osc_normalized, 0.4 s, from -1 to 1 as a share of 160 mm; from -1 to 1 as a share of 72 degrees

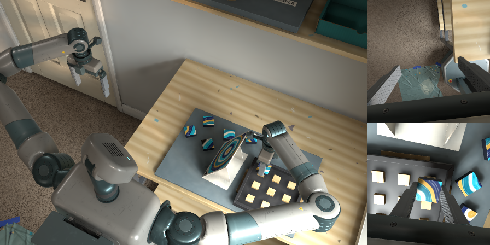R 581 -342 78, -1 0 -100, 100 -2 -1, 49. L 481 395 300, 0 0 -100, 0 -100 0, 128. Base. Camera -303 -448 1578, 51 28 -82, 46 -89 -1

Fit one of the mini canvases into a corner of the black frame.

[0.000, 0.000, -0.005, 0.000, 0.000, 0.000, 0.30, 0.000, 0.000, 0.000, 0.000, 0.000, 0.000, -1.00, 0.000, 0.000, 0.000]
